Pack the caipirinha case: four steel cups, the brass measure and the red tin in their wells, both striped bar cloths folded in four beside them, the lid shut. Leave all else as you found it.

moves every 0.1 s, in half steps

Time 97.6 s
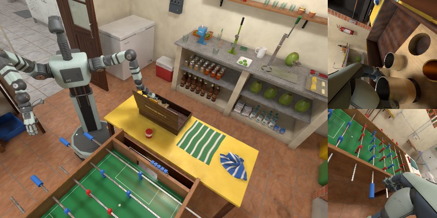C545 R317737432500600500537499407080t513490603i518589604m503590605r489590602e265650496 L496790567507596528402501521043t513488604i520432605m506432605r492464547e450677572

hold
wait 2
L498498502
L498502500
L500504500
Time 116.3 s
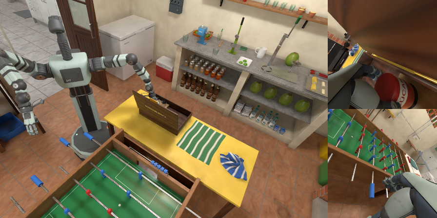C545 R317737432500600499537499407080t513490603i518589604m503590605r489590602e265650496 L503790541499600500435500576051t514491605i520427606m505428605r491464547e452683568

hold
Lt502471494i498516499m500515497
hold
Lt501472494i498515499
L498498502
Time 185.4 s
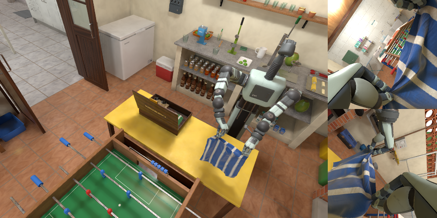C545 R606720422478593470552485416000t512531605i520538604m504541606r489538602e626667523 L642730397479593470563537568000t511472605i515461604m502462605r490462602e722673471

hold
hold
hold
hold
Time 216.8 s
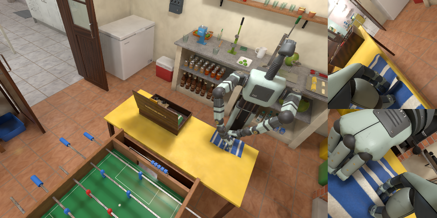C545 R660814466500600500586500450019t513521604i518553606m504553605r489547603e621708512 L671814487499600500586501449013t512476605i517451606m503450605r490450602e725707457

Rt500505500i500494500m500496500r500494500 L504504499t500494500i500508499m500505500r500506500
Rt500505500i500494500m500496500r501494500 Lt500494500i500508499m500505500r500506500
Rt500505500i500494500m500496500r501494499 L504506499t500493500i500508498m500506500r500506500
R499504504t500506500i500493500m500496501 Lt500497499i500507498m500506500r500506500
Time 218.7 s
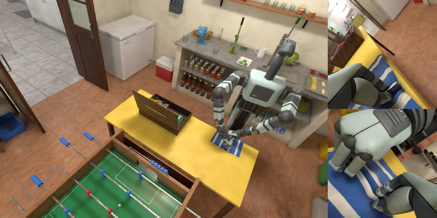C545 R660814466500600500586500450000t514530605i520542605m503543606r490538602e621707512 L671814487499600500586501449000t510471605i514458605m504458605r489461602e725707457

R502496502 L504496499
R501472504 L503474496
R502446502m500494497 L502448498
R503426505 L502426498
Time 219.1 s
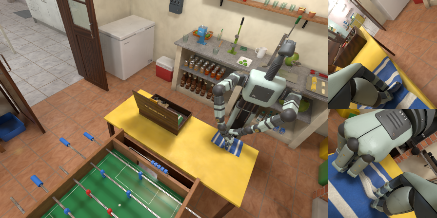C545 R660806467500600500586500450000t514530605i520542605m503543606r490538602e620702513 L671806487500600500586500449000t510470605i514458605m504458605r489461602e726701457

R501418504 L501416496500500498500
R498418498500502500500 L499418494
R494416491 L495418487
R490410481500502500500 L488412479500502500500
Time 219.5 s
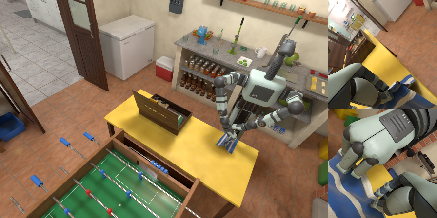C545 R658787465500600500586500449000t514530605i520542605m503543606r490538602e619687518 L670787484500600500586500449000t510470605i514458605m504457605r489461602e730685458

R483406474e501448527 L483406472500504500500e529438510
R480406469502504500500e501454525 L480406467500504500500e529446510
R476406466 L479408465500504500500e524452513
R476410466500504500500 L479410465500504500500e520460514
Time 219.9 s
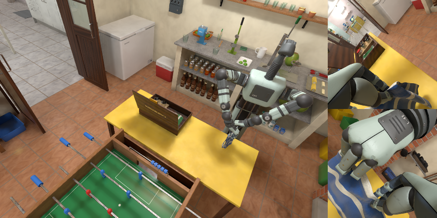C545 R653766458500600500585500447000t514530605i520542605m503543606r490538602e620675524 L665767477500600500584500446000t510470605i514458605m504457605r489462602e736671461

R478412467500504500500 L479412465500504500500e520466512
R480414469500504500500 L480416467500504500500e516472512
R483428474500504500500 L485430474e511482508
R488446479 L488446481500502500500
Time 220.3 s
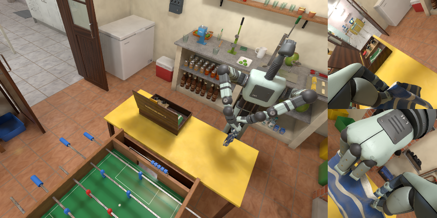C545 R648749452500600500583500444000t514530605i520542605m503543606r490538602e622669527 L661749470500600500583500444000t510470605i514458605m504457605r489462602e740664464

R493464486500502502500 L493464486
hold
R502496500 L502496500
hold
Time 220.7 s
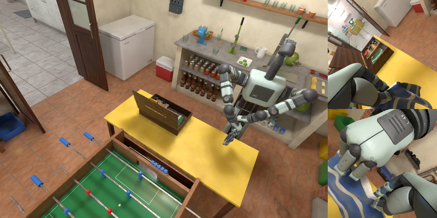C545 R648746450500600500582500443000t514530605i520542605m503543606r490538602e623667527 L660746469500600500583500444000t510470605i514458605m504457605r489462602e740663465

hold
hold
hold
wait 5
B499496500
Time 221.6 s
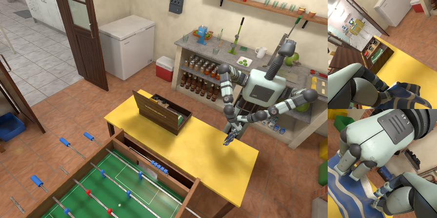C545 R647746451500600500582500443000t514530605i520542605m503543606r490538602e623667527 L660746469500600500583500444000t510470605i514458605m504457605r489462602e740663465

B497490500
B496484501
B494477500
B492470500
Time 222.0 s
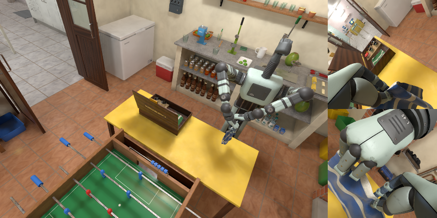C545 R642746456499600500582501443000t514530605i520542605m503543606r490538602e618667532 L654746474500600500583500444000t510470605i514458605m504457605r489462602e735663469

B491464500
B490459501
B488454501
B487450501
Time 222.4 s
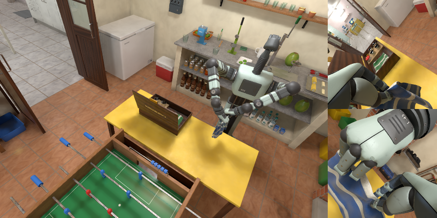C545 R627746469499600500582501443000t514530605i520542605m503543606r490538602e604667544 L639746487500600500583500444000t510470605i514458605m504457605r489462602e721663481

B486446501
B485444500
B484440500
B484438501
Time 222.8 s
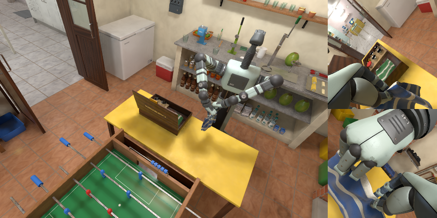C545 R607746486499600500583501444000t514530605i520542605m503543606r490538602e584667561 L619746504500600500583500444000t510470605i514458605m504457605r489462602e702663499

B485439501
B484437501
B484437501
R504498503 B484439501
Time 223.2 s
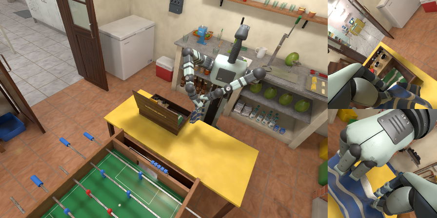C545 R585746504500600500583500444000t514530605i520542605m503543606r490538602e562667579 L597746523500600500583500445000t510470605i514458605m504457605r489462602e680663517

B485441500
B485444501
B486448501
B487451501
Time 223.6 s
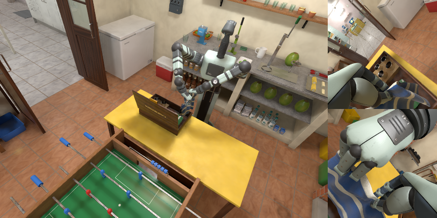C545 R565746521500600500583500444000t514530605i520542605m503543606r490538602e542667596 L578746539500600500583500445000t510470605i514458605m504457605r489462602e660663534

B489457500
B490461500
B492467500
B493473501
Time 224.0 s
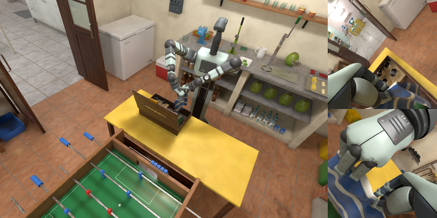C545 R552746532500600500583500444000t514530605i520542605m503543606r490538602e529667607 L565746550501600500583500445000t510470605i514458605m504457605r489462602e647663546

B495479501
B496486500
B498493500
hold
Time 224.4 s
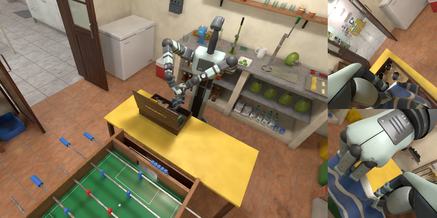C545 R548746535500600500583500444000t514530605i520542605m503543606r490538602e523667611 L561746554501600500583500445000t510470605i514458605m504457605r489462602e642663550

hold
hold
hold
hold
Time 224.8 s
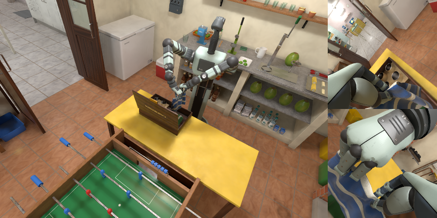C545 R549746535500600500583501444000t514530605i520542605m503543606r490538602e523667611 L561746553500600500584500445000t510470605i514458605m504457605r489462602e641663550

hold
hold
hold
hold
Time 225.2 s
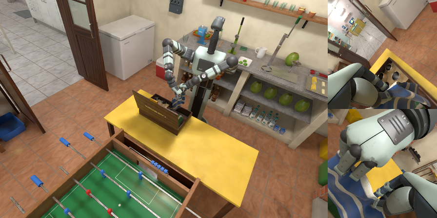C545 R549746535500600500583500444000t514530605i520542605m503543606r490538602e523667612 L561746553500600500583500445000t510470605i514458605m504457605r489462602e641663550

hold
hold
hold
hold
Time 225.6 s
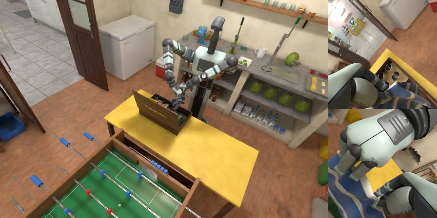C545 R549746535500600500583500444000t514530605i520542605m503543606r490538602e523667612 L561746553500600500583500445000t510470605i514458605m504457605r489462602e641663550

R477498503 L477498503
R448496504 L448496504
R422496504 L423498504500502500500
R407498503 L407498505
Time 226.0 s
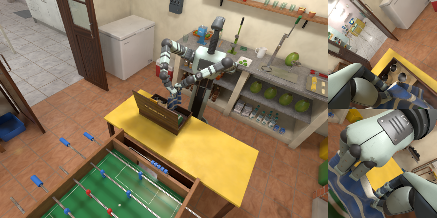C545 R536746535500600500583500444000t514530605i520542605m503543606r490538602e521669613 L548746554500600500583500444000t510470605i514458605m504457605r489462602e633667552

R413508504500502500500 L413506504500502502500
R430520504 L430518504
R465540503500500500500 L465540503
R493558503 L494560501
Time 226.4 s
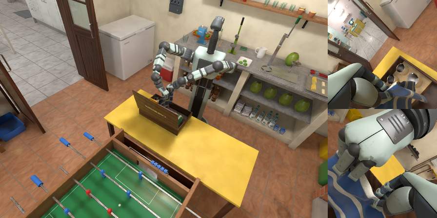C545 R522753536500600500583500444000t514530605i520542605m503543606r490538602e517675612 L535753554500600501583500444000t510470605i514458605m504457605r489462602e620678555

R506568501 L506568499
R504568501 L504566501
R502570502 L502568502
R502568502 L504570503
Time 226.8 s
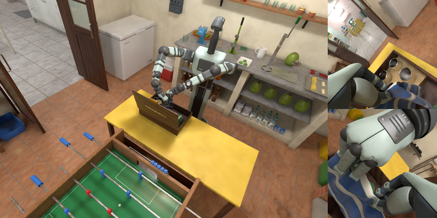C545 R523769536500600500583500444000t514530605i520542605m503543606r490538602e516683608 L535769554500600501583500444000t510470605i514458605m504457605r489462602e617687554

R509566498 L508566500
R518564493 L516562493
R532554484 L530554484
R542546476 L542546474
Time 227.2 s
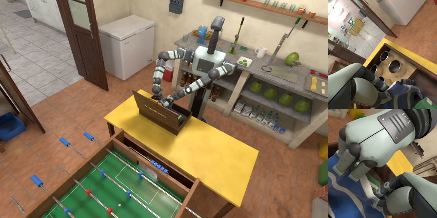C545 R527782533500600500583500444000t514530605i520542605m503543606r490538602e517692603 L539782551500600500583500444000t510470605i514458605m504457605r489462602e617696552

R549542471 L549542469
R549542469 L549542469
R549542471 L549542471500502500500
R549540471 L549540471
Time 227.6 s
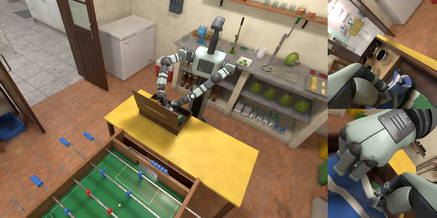C545 R537792526500600500583500444000t514530605i520542605m503543606r490538602e522700596 L549792544500600500582500443000t510470605i514458605m504457605r489462602e621700547

R549540471 L549542471
R549540471 L547540471
R546540473 L545538472
R539536478 L540536476
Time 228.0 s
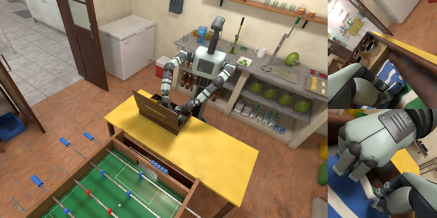C545 R547802519500600501583500444000t514530605i520542605m503543606r490538602e529710589 L559801538500600500582500443000t510470605i514458605m504457605r489462602e626705543

R532532484 L530534482
R520526490 L519526490
R511514498 L511514496
R504504503
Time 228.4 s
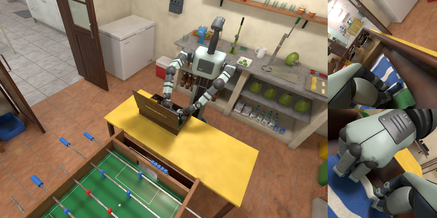C545 R550806517500600500583500444000t514530605i520542605m503543606r490538602e534717587 L563807535500600500582500443000t510470605i514458605m504457605r489461602e628710541

hold
hold
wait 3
R500496502
hold
